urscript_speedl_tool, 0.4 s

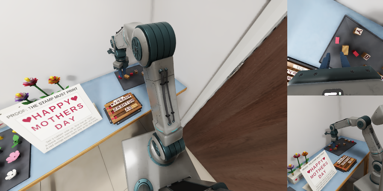R -154 459 560, -7 100 2, 45 1 89, 32. Camera 532, 0 79 62, 100 0 0

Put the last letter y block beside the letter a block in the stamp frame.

speedl(in_tool([0.140, 0.168, 0.019, -0.06, 0.04, 0.85]), a=5)
rq_move(181)
